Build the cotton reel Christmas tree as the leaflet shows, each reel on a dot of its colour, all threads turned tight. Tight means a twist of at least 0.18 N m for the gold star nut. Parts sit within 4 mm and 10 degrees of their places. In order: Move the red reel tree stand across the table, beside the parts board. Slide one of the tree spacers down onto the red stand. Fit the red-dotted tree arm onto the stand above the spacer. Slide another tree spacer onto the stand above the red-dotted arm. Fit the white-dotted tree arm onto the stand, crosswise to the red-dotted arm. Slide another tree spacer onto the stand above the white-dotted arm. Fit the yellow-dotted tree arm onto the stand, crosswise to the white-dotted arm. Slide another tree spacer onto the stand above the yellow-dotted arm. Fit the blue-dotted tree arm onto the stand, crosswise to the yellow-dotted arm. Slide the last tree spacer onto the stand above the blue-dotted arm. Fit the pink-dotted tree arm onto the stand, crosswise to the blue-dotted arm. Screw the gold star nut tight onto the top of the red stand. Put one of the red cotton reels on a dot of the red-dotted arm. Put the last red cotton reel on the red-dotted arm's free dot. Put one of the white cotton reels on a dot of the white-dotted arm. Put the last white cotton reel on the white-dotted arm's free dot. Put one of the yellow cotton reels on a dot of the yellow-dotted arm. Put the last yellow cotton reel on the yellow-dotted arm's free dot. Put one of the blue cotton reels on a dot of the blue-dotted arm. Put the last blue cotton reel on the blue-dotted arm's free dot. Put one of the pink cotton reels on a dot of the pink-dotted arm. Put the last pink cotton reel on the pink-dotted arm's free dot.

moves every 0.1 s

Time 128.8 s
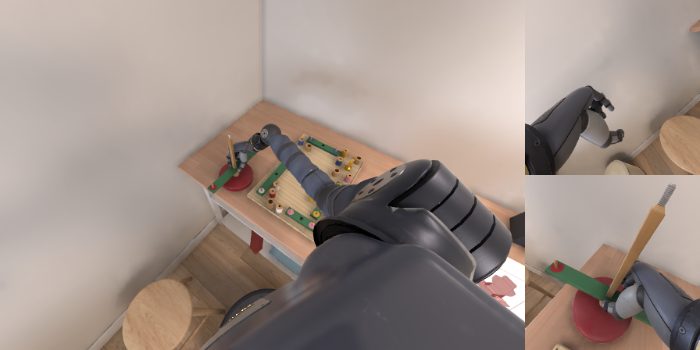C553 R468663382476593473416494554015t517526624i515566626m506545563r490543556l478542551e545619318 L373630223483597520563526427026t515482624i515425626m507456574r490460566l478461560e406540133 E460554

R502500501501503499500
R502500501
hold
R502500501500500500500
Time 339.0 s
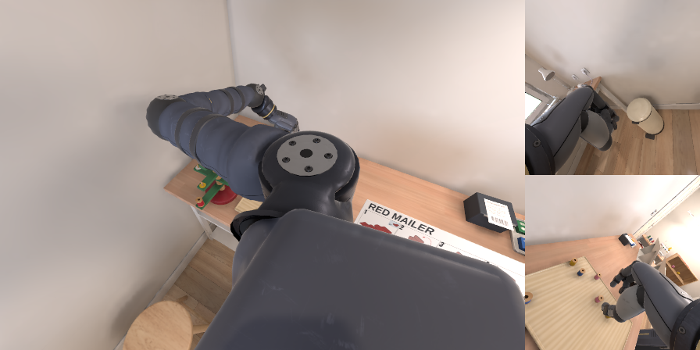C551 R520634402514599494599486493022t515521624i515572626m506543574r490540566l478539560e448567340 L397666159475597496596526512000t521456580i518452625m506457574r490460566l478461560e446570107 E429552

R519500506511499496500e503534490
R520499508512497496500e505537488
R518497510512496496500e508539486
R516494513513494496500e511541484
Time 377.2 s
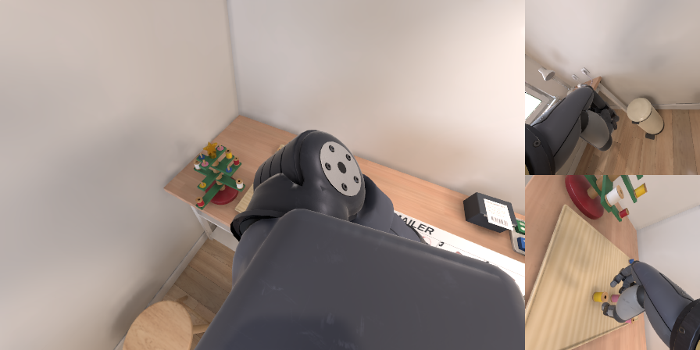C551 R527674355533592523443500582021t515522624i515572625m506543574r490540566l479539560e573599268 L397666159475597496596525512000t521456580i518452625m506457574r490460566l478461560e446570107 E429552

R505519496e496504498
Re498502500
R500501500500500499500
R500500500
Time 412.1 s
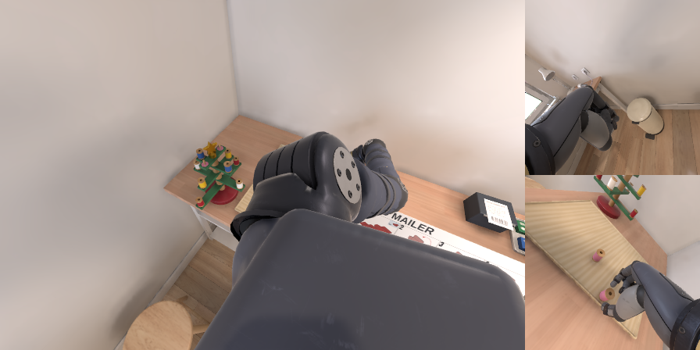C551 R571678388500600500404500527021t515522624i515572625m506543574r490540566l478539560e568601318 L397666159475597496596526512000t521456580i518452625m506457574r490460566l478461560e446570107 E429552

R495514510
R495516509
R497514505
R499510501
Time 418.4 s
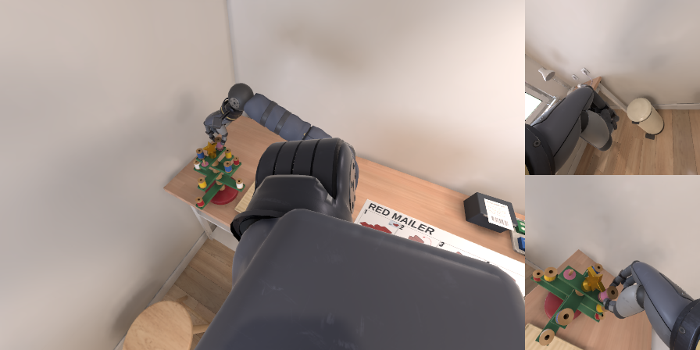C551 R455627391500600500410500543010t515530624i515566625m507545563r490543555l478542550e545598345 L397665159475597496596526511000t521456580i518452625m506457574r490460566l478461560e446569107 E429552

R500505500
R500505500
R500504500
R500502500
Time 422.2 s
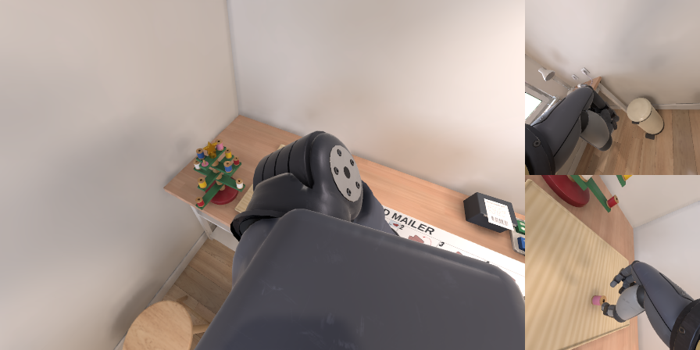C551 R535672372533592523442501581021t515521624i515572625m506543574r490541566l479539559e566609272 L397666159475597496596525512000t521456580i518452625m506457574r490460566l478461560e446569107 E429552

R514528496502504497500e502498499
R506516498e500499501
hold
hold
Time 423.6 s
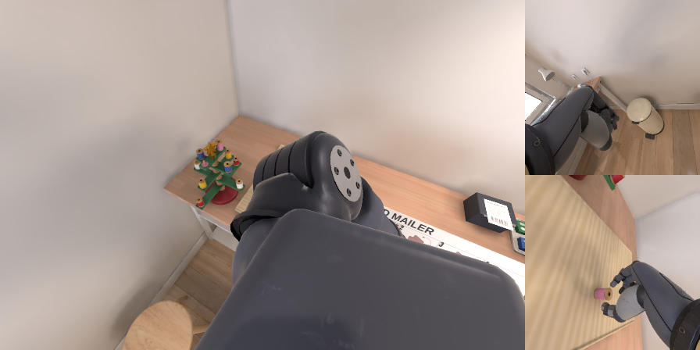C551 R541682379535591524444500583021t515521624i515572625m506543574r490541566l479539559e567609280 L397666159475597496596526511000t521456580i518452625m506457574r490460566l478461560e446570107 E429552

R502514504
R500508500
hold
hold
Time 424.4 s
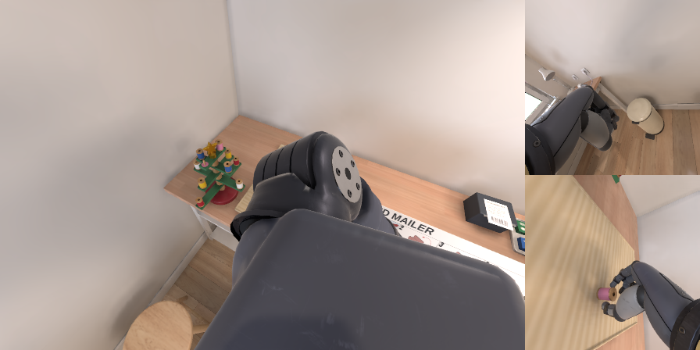C551 R542686380535590524444500583017t515524624i515570625m506543574r490541566l479539559e566611281 L397666159475597496596526511000t521456580i518452625m506457574r490460566l478461560e446570107 E429552

Rt500504500i500496500
Ri500496500
Rt500503500i500495500
Rt500503500i500495500
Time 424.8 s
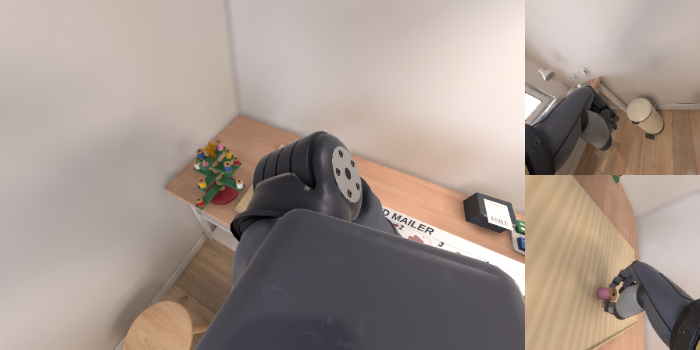C551 R542686380535590524444500583012t515527624i515566626m506543574r490541566l479539559e566611281 L397666159475597496596526512000t521456580i518452625m506457574r490460566l478461560e446570107 E429552

Rt500499500i500499500
Rt500505499i500495499m500501499r500500499
Rt501509497i501491497m500500497r500500497l500500498
Rt501513497i501489497l501500497
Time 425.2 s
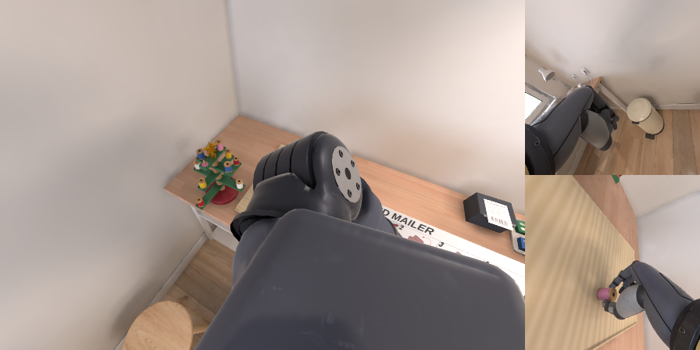C551 R542686380535590524444500583011t515528624i515565625m506544573r490541565l479539559e566611281 L397666159475597496596526512000t521456580i518452625m506457574r490460566l478461560e446570107 E429552

Rt501511497m500500497r500500497
Rt501512497i502489497m500500497r500500497l501501497
Rm500500497
Rm500500497r500500497l500500498
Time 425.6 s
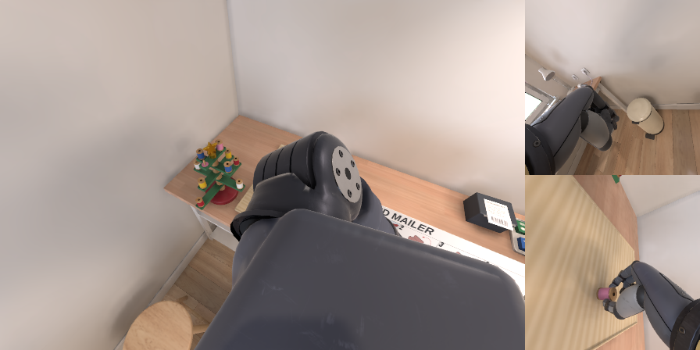C551 R542686380535590524444500583010t515529624i516564625m506543569r490541561l479539555e566611281 L397666159475597496596526512000t521456580i518452625m506457574r490460566l478461560e446570107 E429552

Rm500500497r500500497l500500498
hold
Ri501488496m500500497r500501497l500501498
R499499500
R499493500
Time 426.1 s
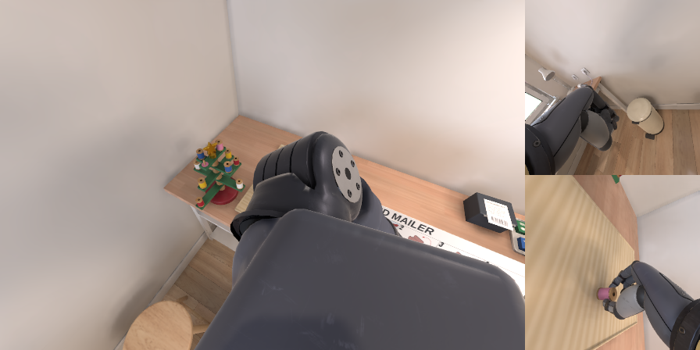C551 R542686380535590524444500583010t515529624i515564625m506544565r491541558l479540553e566611281 L397666159475597496596526512000t521456580i518452625m506457574r490460566l478461560e446570107 E429552

R498485500500499500500i502489497m500501498r499501499l500501499
R491477500500497500500
R481470502500494500500
R471464502500491500500t500511497m500501499r500501499l500501499
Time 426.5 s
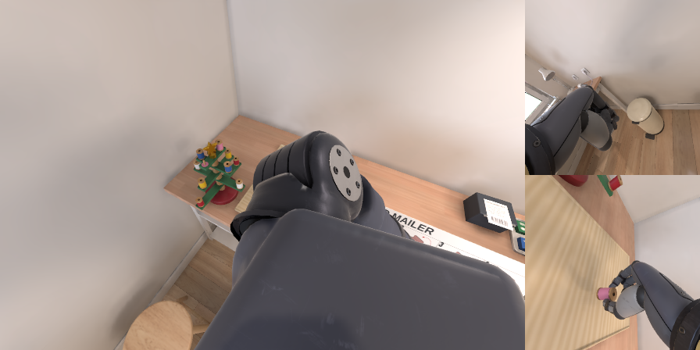C551 R537676381534590526440500580010t515529624i516564625m506544563r490542557l478541552e570607282 L397666159475597496596526512000t521456580i518452625m506457574r490460566l478461560e446570107 E429552

R463459503500490500500
R461457504500489500500
R460457504500488501500
R460458504500488501500
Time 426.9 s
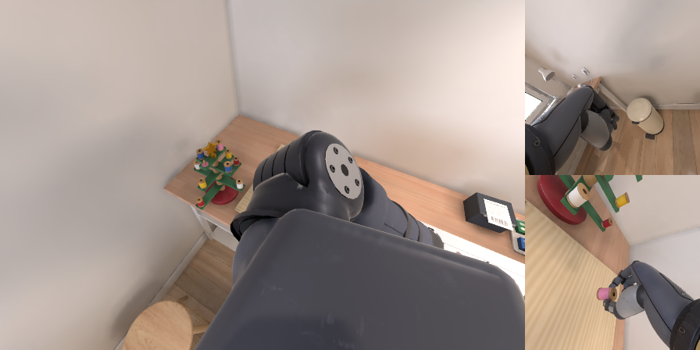C551 R520657382529590532427500568011t515529624i516564625m506545562r490543556l478542551e575602290 L397666159475597496596526512000t521456580i518452625m506457574r490460566l478461560e446570107 E429552

R459458504499488500500
R459459504499489500500
R458459505500489500500e493500537
R458459505500488500500e486506537
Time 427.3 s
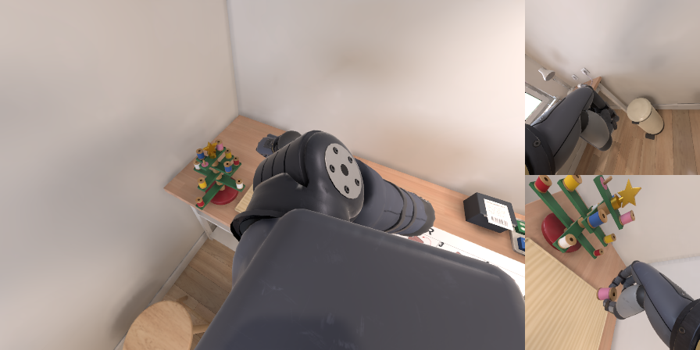C551 R501639384523590536416500555011t515529624i516564625m506545562r490543556l478542551e574599306 L397666159475597496596526511000t521456580i518452625m506457574r490460566l478461560e446570107 E429552

R457460505500488500500
R457460503500488501500
R457460500500488501500
R457461497500489500500
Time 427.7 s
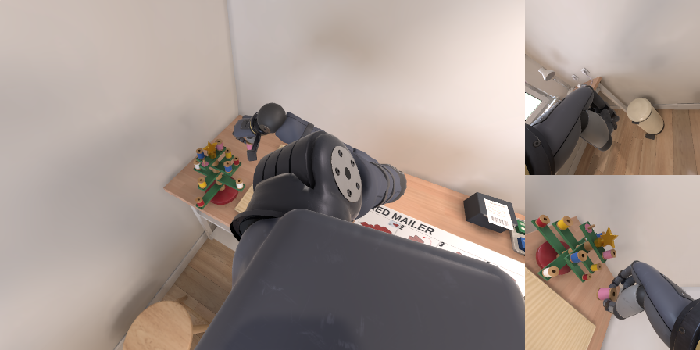C551 R482621385516590540407500538011t515529624i516564625m506545562r490543556l478542551e567597326 L397665159475597496596526511000t521456580i518452625m506457574r490460566l478461560e446569107 E429552

R457462493500489500500
R455464488499488500500
R455468484499489500500
R457477482500491501500
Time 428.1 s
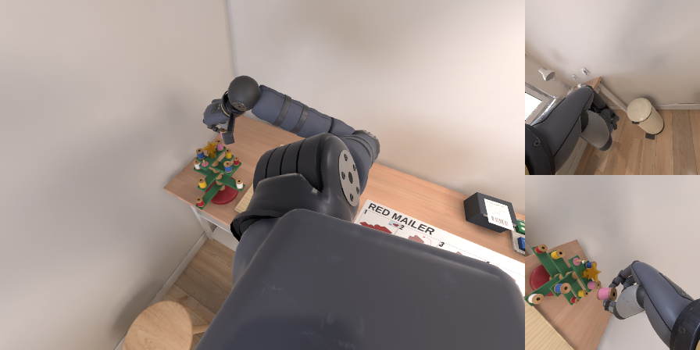C551 R462605380509591541402500522011t515529624i516564625m506545562r490543556l478542551e555588347 L397665159475597496596526512000t521456580i518452625m506457574r490460566l478461560e446569107 E429552

R461488482500492501500
R469502484500493500500
R477515487500495500500t502511497e489483514
R483530491500497501500
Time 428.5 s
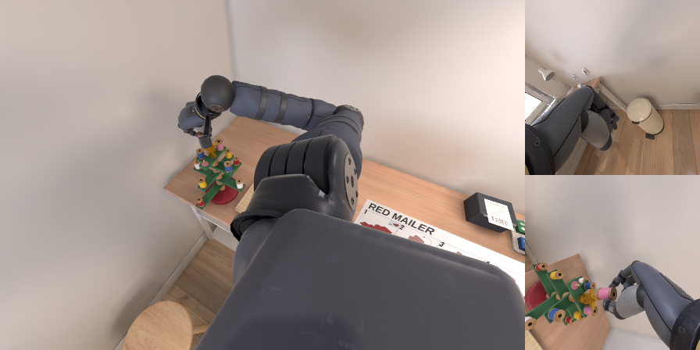C551 R448605372506590542401501512011t515529624i516564625m506545562r490543556l478542551e547579357 L397666159475597496596526512000t521456580i518452625m506457574r490460566l478461560e446569107 E429552

R489540494500498501500
R494537497
R498527498
R500514499
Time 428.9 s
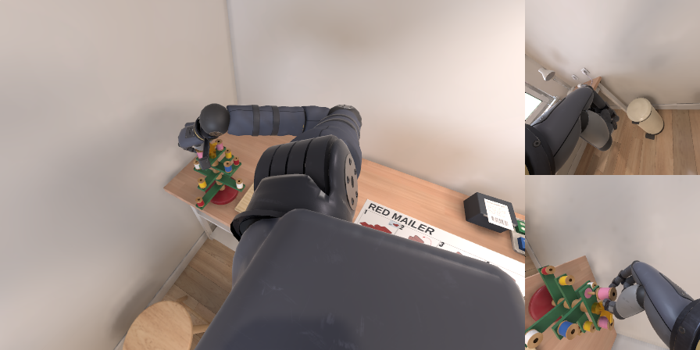C551 R444620371504590543400500510011t516529624i516564625m506545562r490543556l478542551e546581356 L397666159475597496596526511000t521456580i518452625m506457574r490460566l478461560e446569107 E429552

hold
hold
R500500500
hold
hold
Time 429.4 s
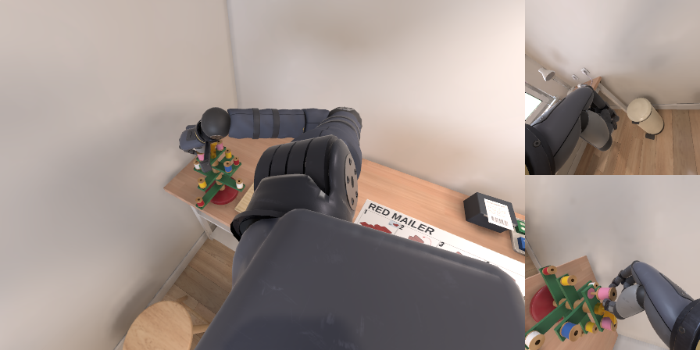C551 R444621371504590543400500510011t516529624i516564625m506545562r490543556l478542551e546581356 L397666159475597496596526512000t521456580i518452625m506457574r490460566l478461560e446569107 E429552

hold
R500501500
R500503501
R499504501
R499505501
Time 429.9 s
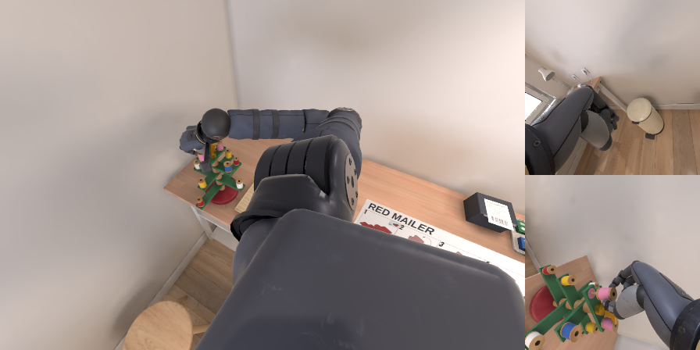C551 R444622371504590543400500510011t516529624i516564625m506545562r490543556l478542551e546582356 L397666159475597496596526512000t521456580i518452625m506457574r490460566l478461560e446569107 E429552

R500506501
R500506500
R500505500
R500505500
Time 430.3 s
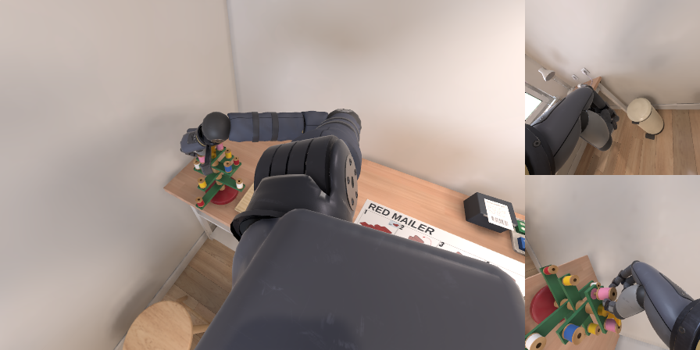C551 R444625371504590543400500510011t516529624i516564625m506545562r490543556l478542551e546582356 L397666159475597496596526511000t521456580i518452625m506457574r490460566l478461560e446569107 E429552

R500506500
R500506500
R500505500
R500505500
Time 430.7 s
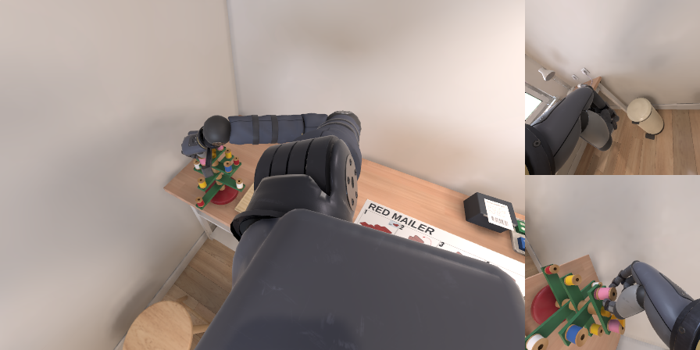C551 R444627371504590543400500510011t516529624i516564625m506545562r490543556l478542551e546583355 L397666159475597496596526511000t521456580i518452625m506457574r490460566l478461560e446569107 E429552

R500506500
R500505500
hold
hold
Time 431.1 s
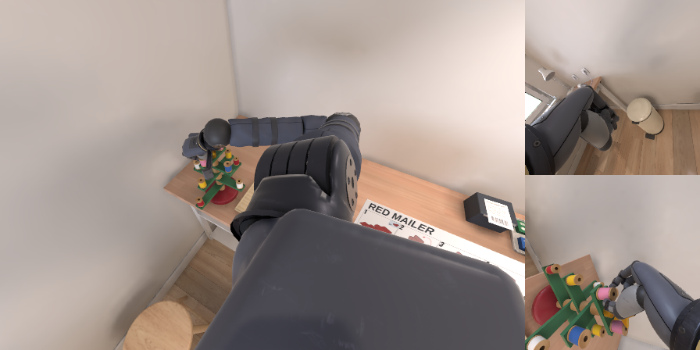C551 R444629371504590543400500510011t516529624i516564625m506545562r490543556l478542551e546584355 L397666159475597496596526511000t521456580i518452625m506457574r490460566l478461560e446569107 E429552

Rt500510498i501490497
Rt500504499i500496499
Rt500499500i500501500
Rt500498500i500502500
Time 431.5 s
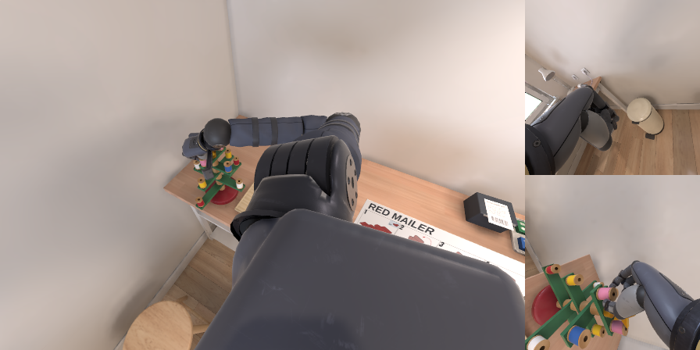C551 R444629371504590543400500510013t516528624i515566625m506545562r490543556l478542551e546584355 L397666159475597496596526512000t521456580i518452625m506457574r490460566l478461560e446569107 E429552

Rt500497500i500503500
Rt500496500i500504500
Rt500493500i500507500m500499504r500500503l500499503
Rm500498507r500499504
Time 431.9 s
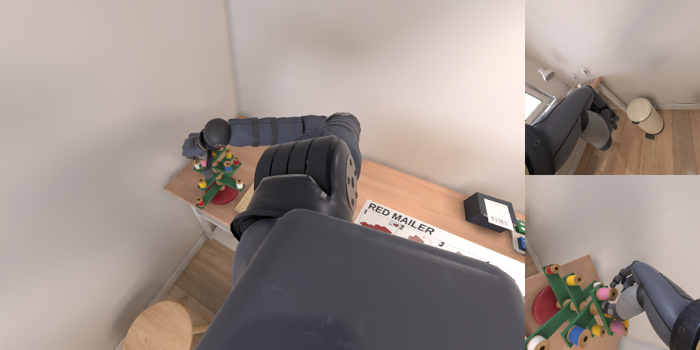C551 R444629371504590543400500510021t516522624i515571625m506545564r490543557l478541552e546584355 L397666159475597496596526512000t521456580i518452625m506457574r490460566l478461560e446569107 E429552

Ri500504500m500499508r500498507l501498506
Rm500499507l500499503
R500499500m500500505r500500503l500500503
R500494500r500500502l500500502
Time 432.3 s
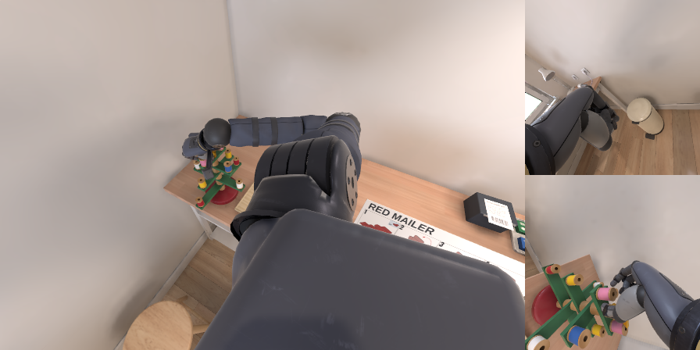C551 R444629371504590542400500510024t515520624i515574625m506543573r490541563l478540557e546584355 L397666159475597496596526511000t521456580i518452625m506457574r490460566l478461560e446569107 E429552

R501488500499500500500r500500502
R503480500498502500500m500500501
R505474500497504501500r500500502l501500501
R511470501493510501500r500499501
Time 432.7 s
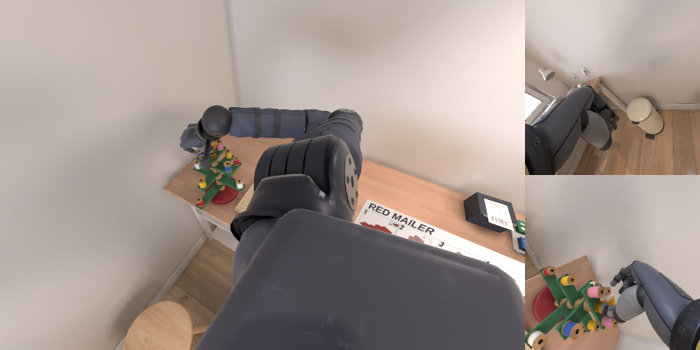C551 R446619371505592538401499515024t516520624i515574625m506543574r490541566l479540558e547582355 L397666159475597496596526511000t521456580i518452625m506457574r490460566l478461560e446569107 E429552

R519469502488516502500
R528473505487519504500l500499501
R537479509487520504500
R546488512486521505500
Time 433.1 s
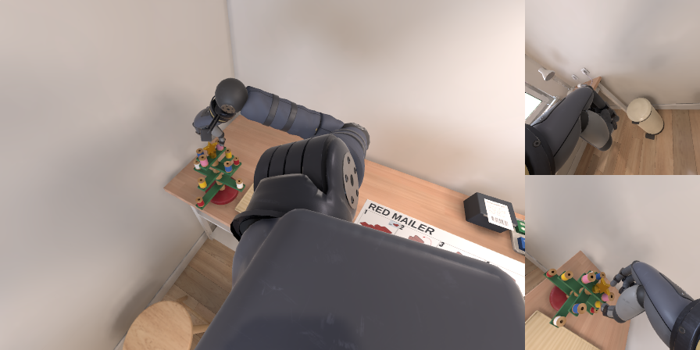C551 R457609373508598520408499539024t516520624i515574625m506543574r490540566l479539559e552588349 L397666159475597496596525511000t521456580i518452625m506457574r490460566l478461560e446569107 E429552

R553497513487521507500
R556507511488521508500e526526452
R556515509488521508500
R552524506488521509500
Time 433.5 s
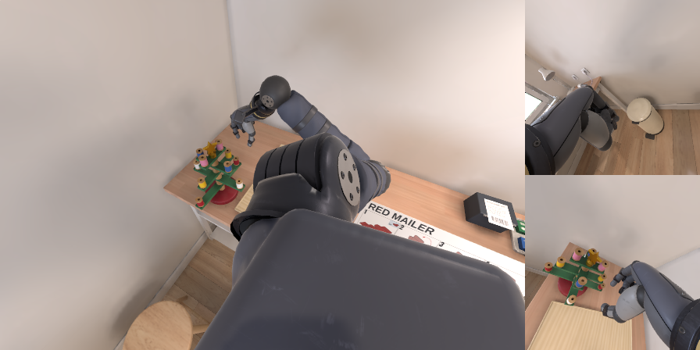C551 R483613377496600497428500569024t516520624i515574625m506543574r490540566l479539559e562600329 L397665159475597496596526511000t521456580i518452625m506457574r490460566l478461560e446569107 E429552

R546532503489522511500
R537537502491521511500
R531540501492520511500
R521536500495516509500
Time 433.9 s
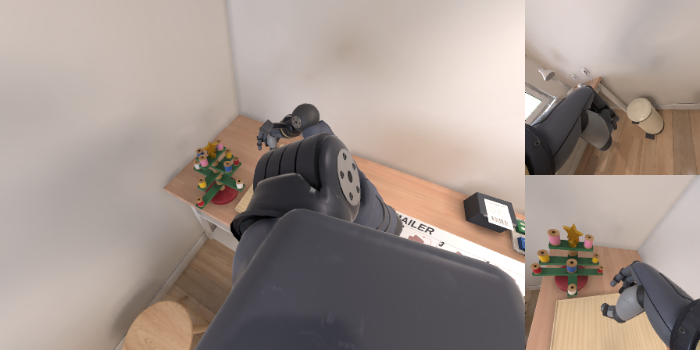C551 R498629378476596487453501588024t516520624i515574625m506543574r490540566l479539559e565610304 L397665159475597496596526512000t521456580i518452625m506457574r490460566l478461560e446569107 E429552

R512527499497510506500
R506515500499505503500
hold
R500501500
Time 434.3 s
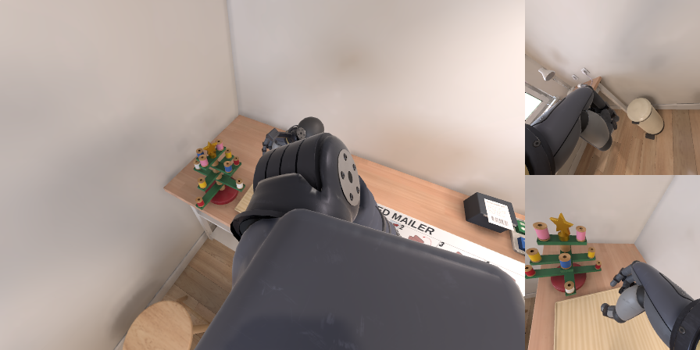C551 R501634378472595487459500591024t516520624i515574625m506543574r490540566l479539559e563613296 L397665159475597496596526511000t521456580i518452625m506457574r490460566l478461560e446569107 E429552

R499500500
hold
hold
R496491506499498500500t500498500i500502500
R490484514499496501500
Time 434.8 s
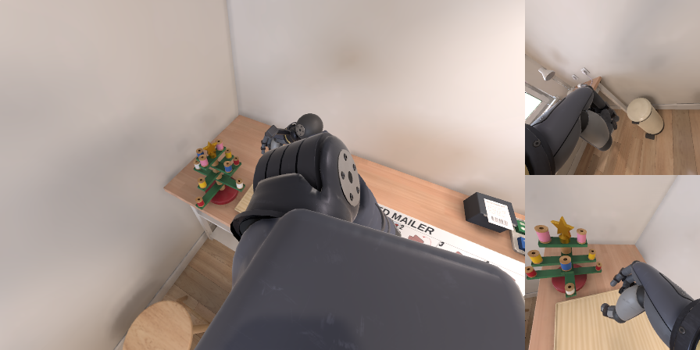C551 R499632380472595486457500590025t515519624i515575625m506543574r490540566l479539559e563613299 L397666159475597496596526512000t521456580i518452625m506457574r490460566l478461560e446569107 E429552

R482485525499492501500
R475491534499489502500
R470504539499487502500
R469518539499486502500
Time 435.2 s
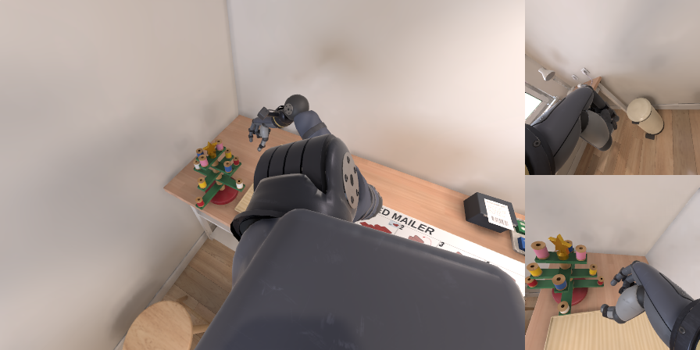C551 R487631394472594479441501581027t515518624i515576625m506543574r490540566l479539559e558610319 L397665159475597496596526511000t521456580i518452625m506457574r490460566l478461560e446569107 E429552

R470530538499485503500
R472539536499485503500
R474546533499486502500
R476549530499487502500
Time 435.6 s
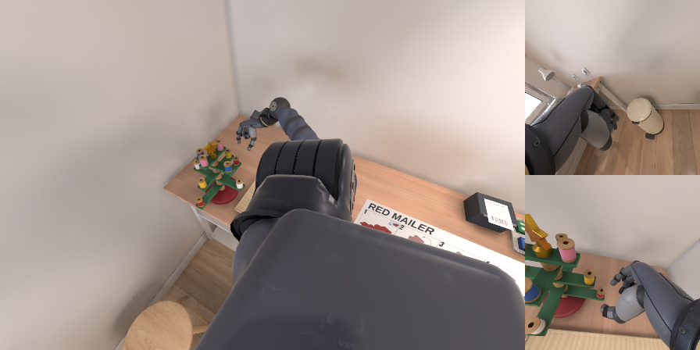C551 R475649409475592470425501566027t515518624i515576625m506543574r490540566l479539559e545608337 L397665159475597496596526511000t521456580i518452625m506457574r490460566l478461560e446569107 E429552

R480547522499487502500
R484544515499488501500
R487539509499490501500
R491532503499492501500
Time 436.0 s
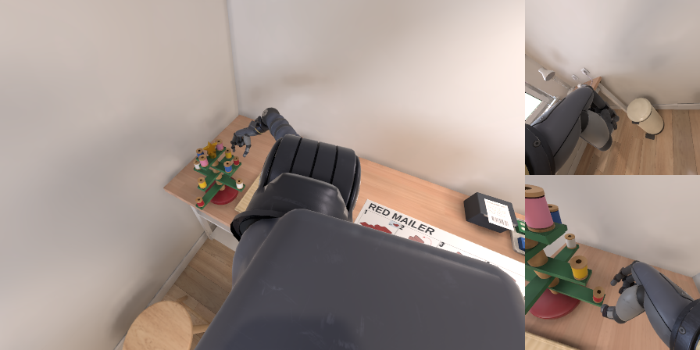C551 R469667415478590463414500552027t515518624i515576625m506543574r490540566l479539559e525605348 L397665159475597496596526511000t521456580i518452625m506457574r490460566l478461560e446569107 E429552

R496523499500495500500
hold
hold
hold
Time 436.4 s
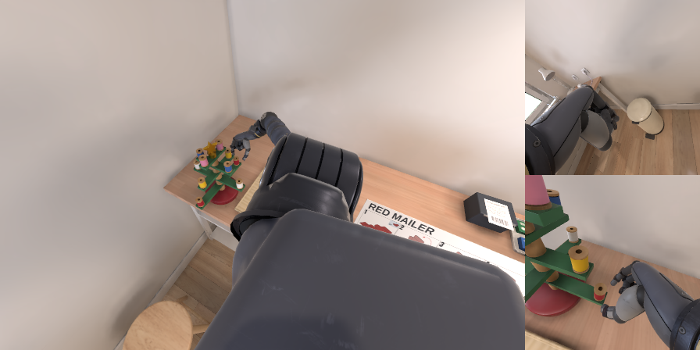C551 R468671414480591463413500549027t515518624i515576625m506543574r490540566l479539559e519604351 L397665159475597496596526511000t521456580i518452625m506457574r490460566l478461560e446569107 E429552

R500501500
hold
hold
hold
hold
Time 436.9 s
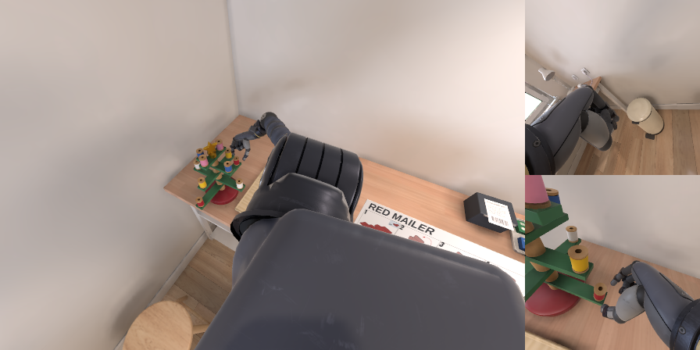C551 R468671414480591463413500549027t515518624i515576625m506543574r490540566l479539559e519604351 L397666159475597496596526511000t521456580i518452625m506457574r490460566l478461560e446569107 E429552

R499504497
R497509494
R496512493
R497512494
